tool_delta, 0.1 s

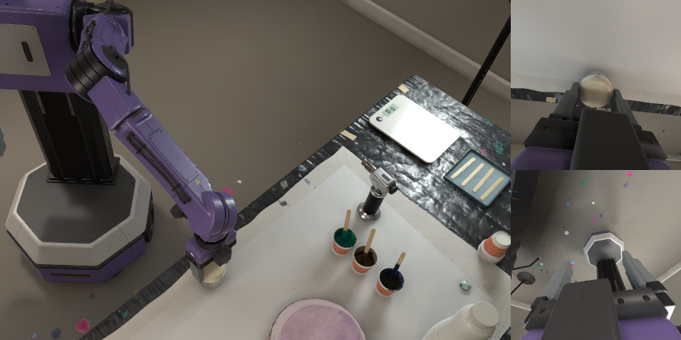R -484 799 635, 0 100 0, -100 0 0, 94. L -16 1014 509, 0 100 -1, -74 0 -67, 61. Camera 1832, 6 79 61, 100 -8 0

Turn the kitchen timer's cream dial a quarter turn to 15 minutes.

R502499501500500500500 L500500507500500538484
